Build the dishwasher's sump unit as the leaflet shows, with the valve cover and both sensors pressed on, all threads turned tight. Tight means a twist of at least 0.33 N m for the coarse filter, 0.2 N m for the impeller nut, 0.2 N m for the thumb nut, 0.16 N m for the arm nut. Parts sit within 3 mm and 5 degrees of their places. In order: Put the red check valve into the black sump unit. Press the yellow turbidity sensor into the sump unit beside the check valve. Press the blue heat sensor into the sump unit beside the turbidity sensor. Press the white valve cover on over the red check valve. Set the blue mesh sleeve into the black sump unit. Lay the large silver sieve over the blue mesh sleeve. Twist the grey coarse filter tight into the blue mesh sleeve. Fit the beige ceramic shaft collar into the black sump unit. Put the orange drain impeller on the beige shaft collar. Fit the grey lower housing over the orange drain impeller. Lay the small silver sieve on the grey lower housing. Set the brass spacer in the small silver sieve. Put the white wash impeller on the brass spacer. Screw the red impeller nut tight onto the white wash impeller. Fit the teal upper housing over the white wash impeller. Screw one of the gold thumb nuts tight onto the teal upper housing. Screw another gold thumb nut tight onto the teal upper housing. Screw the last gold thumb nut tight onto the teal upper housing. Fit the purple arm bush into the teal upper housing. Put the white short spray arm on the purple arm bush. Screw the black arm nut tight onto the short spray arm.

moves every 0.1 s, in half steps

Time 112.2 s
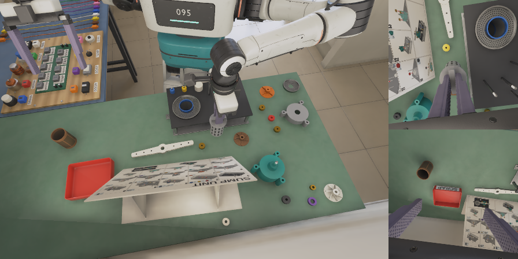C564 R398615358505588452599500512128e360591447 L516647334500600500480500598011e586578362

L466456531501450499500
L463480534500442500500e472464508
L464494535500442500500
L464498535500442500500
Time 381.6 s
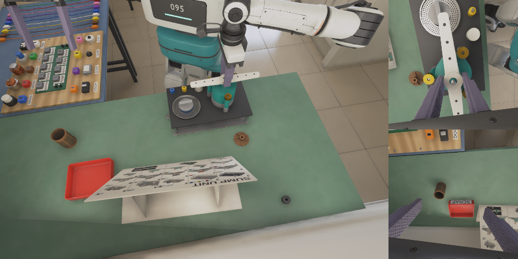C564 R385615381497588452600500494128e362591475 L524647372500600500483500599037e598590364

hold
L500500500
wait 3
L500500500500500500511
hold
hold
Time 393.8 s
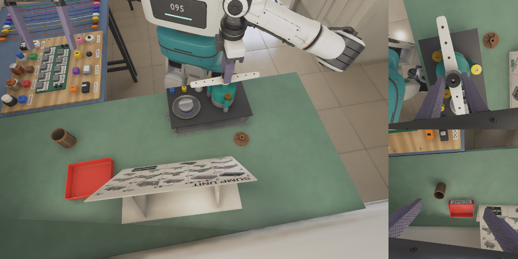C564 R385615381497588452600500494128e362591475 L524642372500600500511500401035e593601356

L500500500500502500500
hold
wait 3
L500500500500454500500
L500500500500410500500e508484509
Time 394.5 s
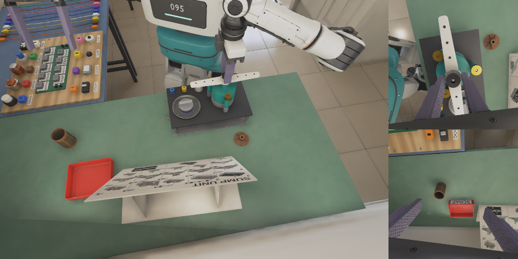C564 R385615381497588452600500494128e362591475 L524642372500600500524500403035e593601356

L500500500500394500500
L500500500500394500500
L500500500500394500500e507482510
L500500500500392500500
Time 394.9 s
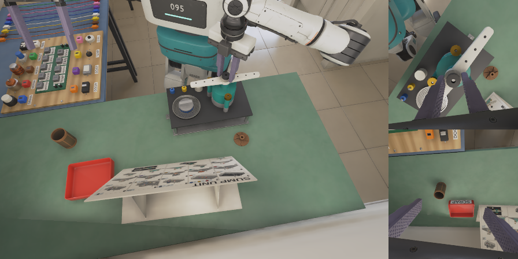C564 R385615381497588452600500494128e362591475 L524642372500600500586500450035e595597358

L500500500500392500500
L500500500501394501500
L500500500500394500500e510484510
L501500501500394500500
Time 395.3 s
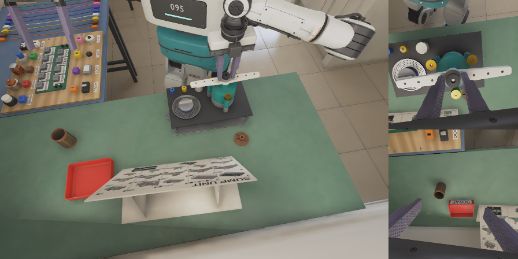C564 R385615381497588452600500494128e362591475 L524642372500600500596500528035e596594360

L499500501500394500500
L500500500500392500500
L500500500500392500500e506482511
L500500500500394500500
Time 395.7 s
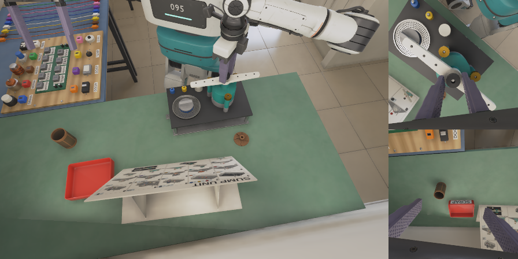C564 R385615381497588452600500494128e362591475 L524642372500600500546500589035e597591362

L500500500500394500500
L500500500499392501500
L500500500499392501500e506486511
L500500500500394500500
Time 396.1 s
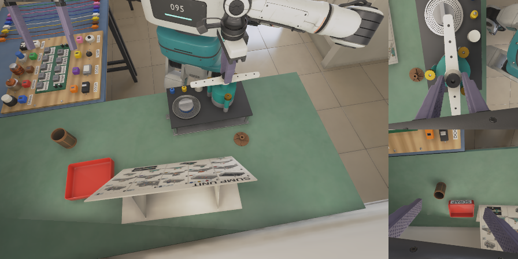C564 R385615381497588452600500494128e362591475 L524642372500600500467500594035e598589364

L500500500500394500500
L500500500500394500500
L500500500500394500500e506484511
L500500500500392500500
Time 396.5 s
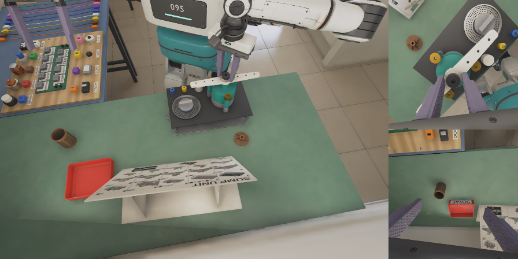C564 R385615381497588452600500494128e362591475 L524642372500600500409500542035e598586365

L500498500500392500500
L500500500500394500500
L500500500500394500500e503484511
L500500500500396500500
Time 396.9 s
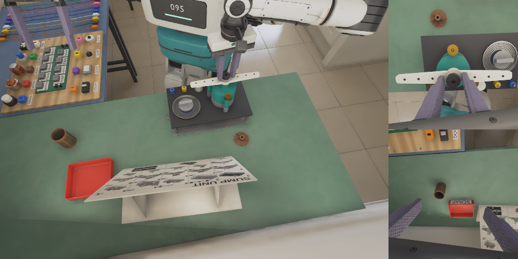C564 R385615381497588452600500494128e362591475 L524642372500600500407500463035e599583367

L500500500500416500500
L500500500500440500480
L500500500500464500500
L500500500500482500500
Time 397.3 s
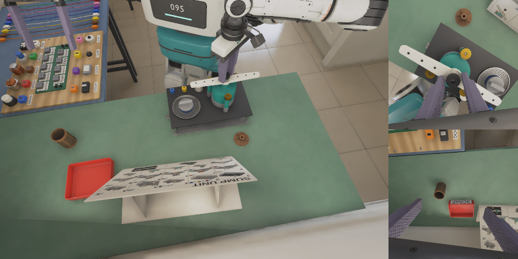C564 R385615381497588452600500494128e362591475 L524642372500600500435500424035e599582369

hold
L500500500500498500500
hold
hold
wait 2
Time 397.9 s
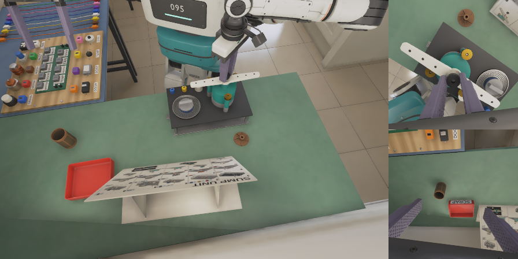C564 R385615381497588452600500494128e362591475 L524642372500600500438500422027e599581369

L500500500500546500500e499500499
L500500500500592500500
L500500500500608500500
L500500500500610500500
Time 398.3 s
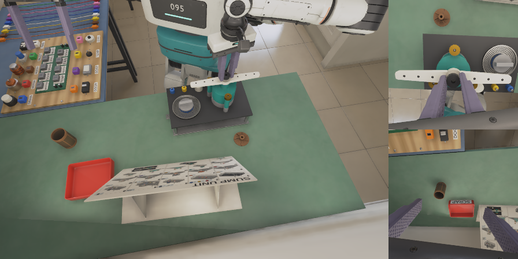C564 R385615381497588452600500494128e362591475 L524642372500600500403500475027e599583367

L500500500500610500500e499512493
L500500500500610500500
L500500500500610500500
L500500500500610500500e499510493
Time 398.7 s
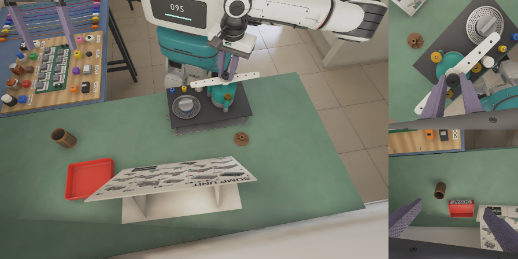C564 R385615381497588452600500494128e362591475 L524642372500600500417500555027e598586365

L500500500500610500500
L500500500500610500500
L500500500500610500500
L500500500500608500500e497508494
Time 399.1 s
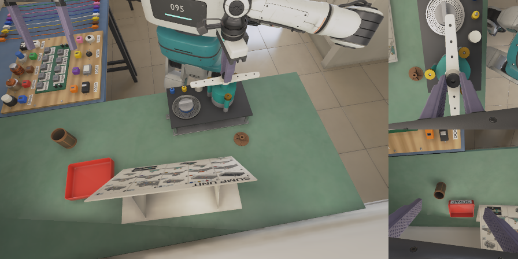C564 R385615381497588452600500494128e362591475 L524642372500600500484500599027e597589363

L500500500500608500500
L500500500500610500500
L500500500500610500500
L500500500500610500500e499512493
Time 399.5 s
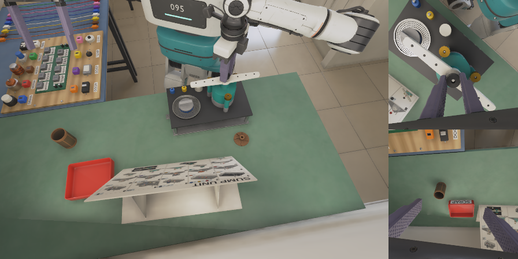C564 R385615381497588452600500494128e362591475 L524642372500600500562500579027e597592361

L500500500500610500500
L500500500500610500500
L500500500500610500500e496512493
L500500500500610500500
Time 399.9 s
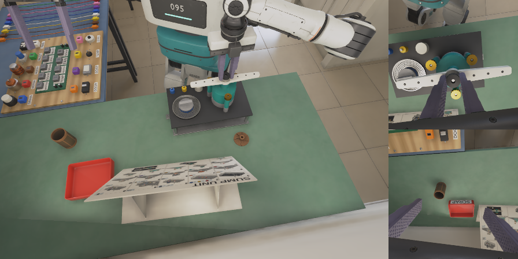C564 R385615381497588452600500494128e362591475 L524642372500600500600500507027e596595360

L500500500500610500500
L500500500500610500500e496514493
L500500500500610500500
L500500500500610500500
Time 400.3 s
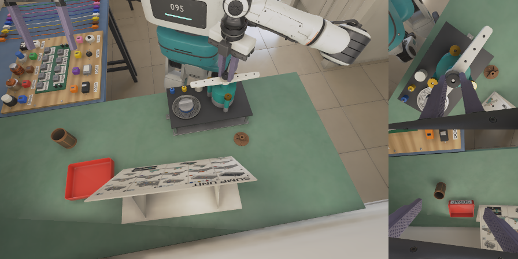C564 R385615381497588452600500494128e362591475 L524642372500600500573500431027e595598358

L500500500500610500500e496514493
L500500500500602500500
L500500500500570500500
L500500500500536500500
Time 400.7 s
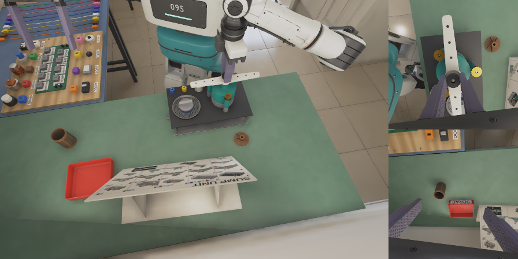C564 R385615381497588452600500494128e362591475 L524642372500600500518500402027e593601356

L500500500500520500500
L500500500500518500500
L500500500500518500500
L500500500500518500510
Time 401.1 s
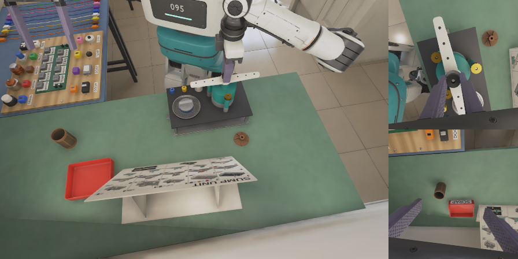C564 R385615381497588452600500494128e362591475 L524642372500600500505500400027e593602356

L500500500500514500508
L500500500500510500500
L500500500500506500500
hold
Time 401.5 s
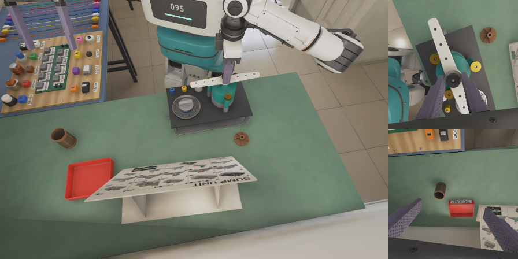C564 R385615381497588452600500494128e362591475 L524642372500600500498500400035e592603356

hold
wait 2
L500500500500456500500e507486507
L500500500500410500500
L499500501500394500500
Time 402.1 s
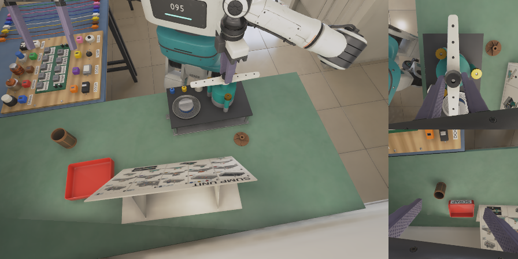C564 R385615381497588452600500494128e362591475 L524643372500600500540500408035e593600357

L500500500500394500500
L500500500500392500500e507482510
L500500500500392500500
L500498500500394500500
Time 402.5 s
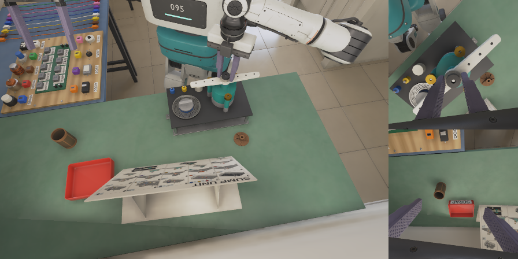C564 R385615381497588452600500494128e362591475 L524643372500600500594500465035e595597358

L500500500501394501500e508486511
L500500500501392501500
L500500500500392500500
L500500500500394500500
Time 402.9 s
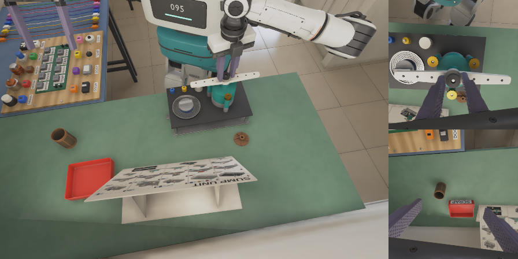C564 R385615381497588452600500494128e362591475 L524643372500600500590500544035e596594360

L500500500500394500500e507484510
L500500500500394500500
L500500500500394500500
L500500500500392500500e507486510
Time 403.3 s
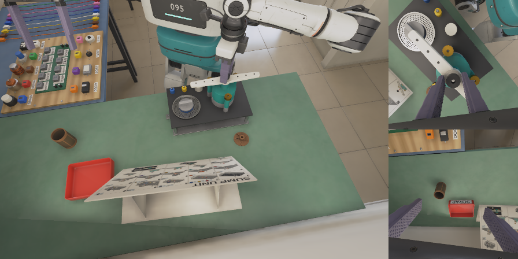C564 R385615381497588452600500494128e362591475 L524643372500600500530500595035e597592362

L500500500500392500500
L500500500500394500500
L500500500500394500500
L500500500500392500500e506484511
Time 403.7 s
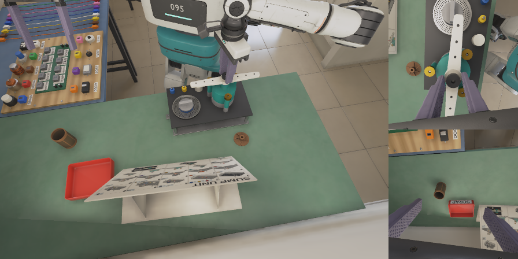C564 R385615381497588452600500494128e362591475 L524643372500600500452500588035e598589363

L500500500500392500500
L500498500500394500500
L500500500500394500500
L500500500500394500500e503484511
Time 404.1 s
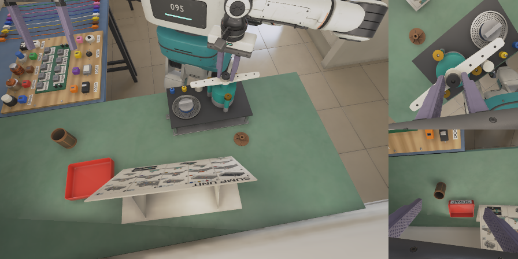C564 R385615381497588452600500494128e362591475 L524643372500600500403500526035e599586365

L500500500500394500500
L500500500499394499500
L500500500500396500500
L500500500500416500500e501486510
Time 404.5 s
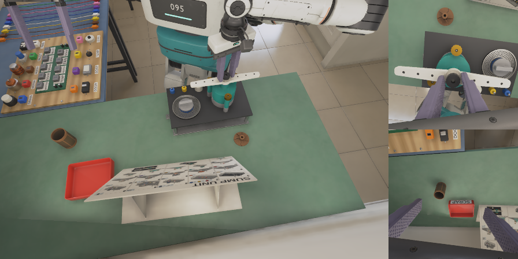C564 R385615381497588452600500494128e362591475 L524642372499600500413500450035e599583367

L500500500500438500480
L500500500500464500500
L500500500500482500500
hold
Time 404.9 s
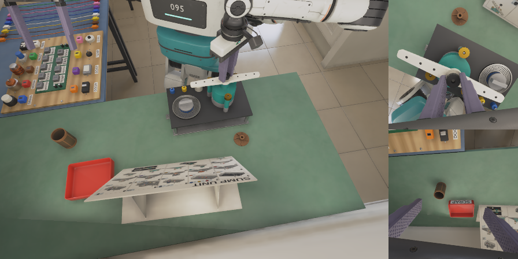C564 R385615381497588452600500494128e362591475 L524643372500600500428500431027e599582368

hold
hold
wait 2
L500500500500544500500
L500500500500590500500
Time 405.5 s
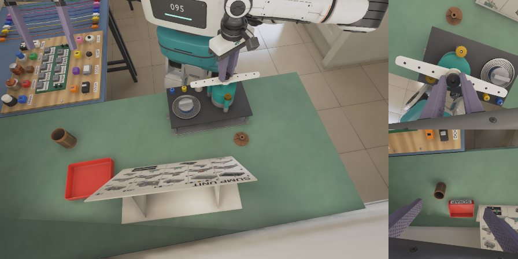C564 R385615381497588452600500494128e362591475 L524643372500600500414500449027e599582368

L500500500500606500500e497512491
L500500500500602500500
L500500500500578500500
L500500500500550500500
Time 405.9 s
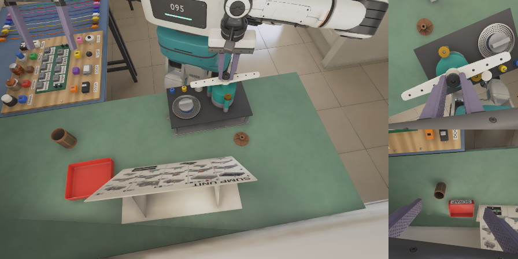C564 R385615381497588452600500494128e362591475 L524643372500600500401500512027e599585366

L500500500500538500500
L500500500500536500500
L500500500500534500500e500500500
L500500500500540500500
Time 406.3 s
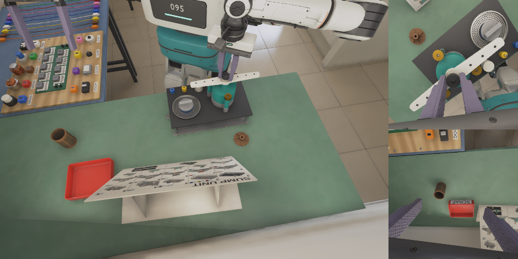C564 R385615381497588452600500494128e362591475 L524643372500600500408500539027e599586365

L500500500500566500500
L500500500500592500500
L500500500500604500500e497508494
L500500500500602500500
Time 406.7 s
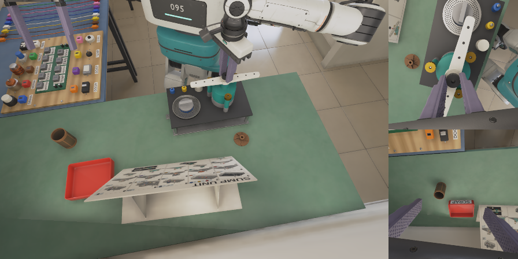C564 R385615381497588452600500494128e362591475 L524643372500600500453500588027e598588364

L500500500500576500500
L500500500500550500500
L500500500500538500500
L500500500500536500500
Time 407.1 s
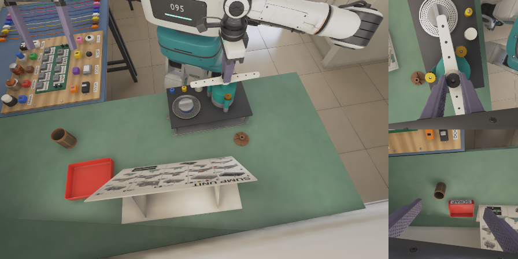C564 R385615381497588452600500494128e362591475 L524643372500600500491500600027e598590363

L500500500500536500500
L500500500500540500500
L500500500500564500500e499502499
L500500500500592500500
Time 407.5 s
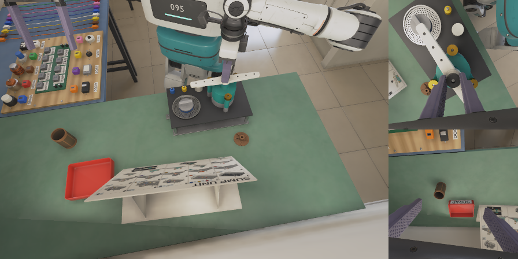C564 R385615381497588452600500494128e362591475 L524643372500600500532500595027e597591362

L500500500500604500500
L500500500500606500500
L500500500500606500500e497510494
L500500500500608500500
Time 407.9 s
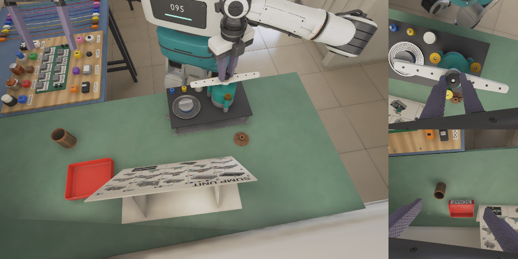C564 R385615381497588452600500494128e362591475 L524643372500600500591500543027e596594360

L500500500500608500500
L500500500500602500500e499512493
L500500500500578500500
L500500500500550500500
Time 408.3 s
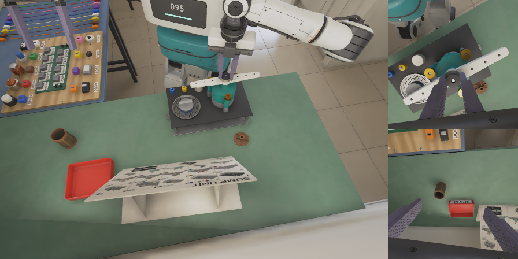C564 R385615381497588452600500494128e362591475 L524643372500600500598500478027e595596359

L500500500500538500500
L500500500500536500500
L500500500500534500500
L500500500500540500500
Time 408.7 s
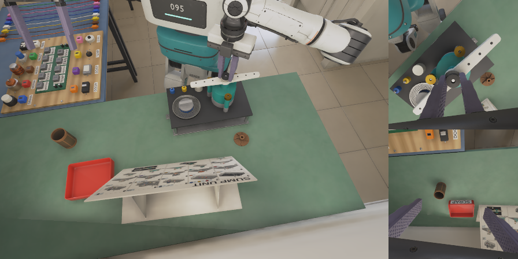C564 R385615381497588452600500494128e362591475 L524643372500600500588500452027e595598358

L500500500500566500500e500506497
L500500500500592500500
L500500500500604500500
L500500500500600500500e494512494
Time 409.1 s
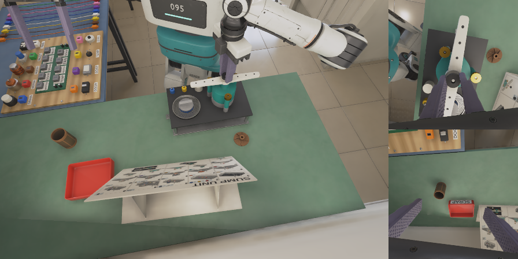C564 R385615381497588452600500494128e362591475 L524643372500600500538500408027e594600357

L500500500500570500500
L500500500500536500500
L500500500500520500500
L500500500500498500500
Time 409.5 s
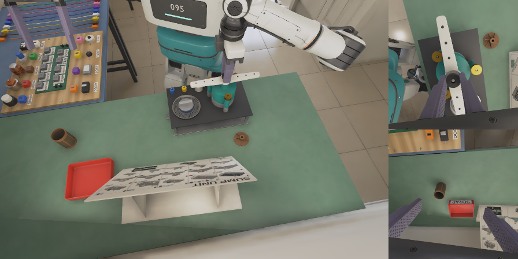C564 R385615381497588452600500494128e362591475 L524643372500600500512500401027e593601356

hold
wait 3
L500500500500500500510
L500500500500500500508
hold
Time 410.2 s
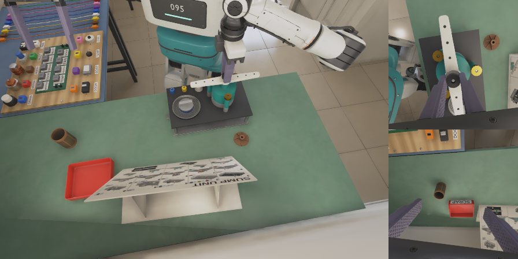C564 R385615381497588452600500494128e362591475 L524643372500600500516500401027e593601356

hold
L500500500500496500500
L500500500500464500500
L500500500500422500500
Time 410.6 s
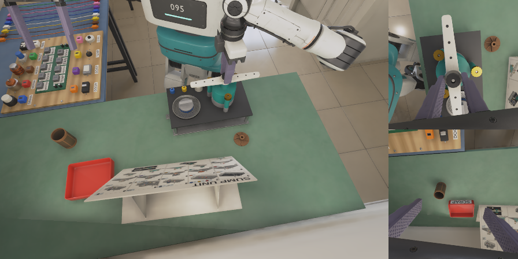C564 R385615381497588452600500494128e362591475 L524643372500600500527500404035e593601356

L500500500500398500500e507480510
L500500500500394500500
L500500500500394500500
L500500500500394500500
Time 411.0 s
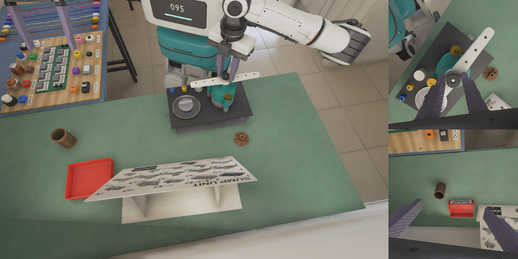C564 R385615381497588452600500494128e362591475 L524643372501600500587499450035e594598358

L500500500499392501500e508482511
L500500500500392503500
L500500500501394501500
L500500500500394500500
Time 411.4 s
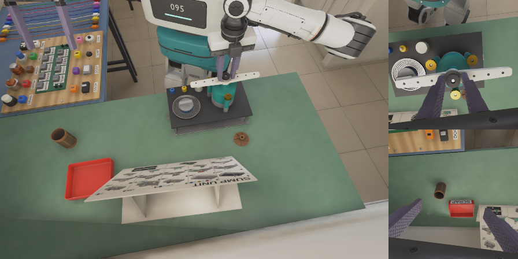C564 R385615381497588452600500494128e362591475 L524643372500600500596500529035e596595360

L500498500500392500500e503484509
L500500500500392500500
L500500500500394500500
L500500500500394500500e506486509
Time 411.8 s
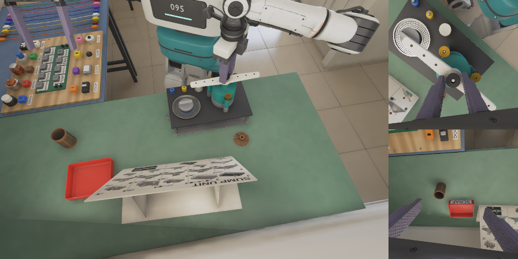C564 R385615381497588452600500494128e362591475 L524643372500600500545500589035e597592361

L500500500499394501500
L500500500499394501500
L500500500500392500500e504484510
L500500500501392501500
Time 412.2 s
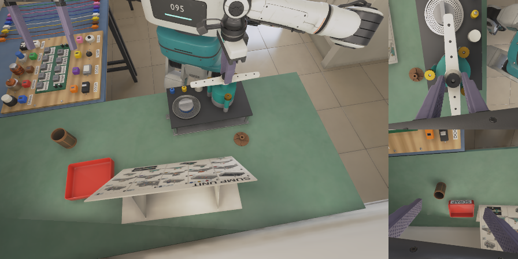C564 R385615381497588452600500494128e362591475 L524643372500600500466500594035e598589363

L500498500499394501500
L500500500500394500500
L500500500500394500500e501484510
L500500500500392500500
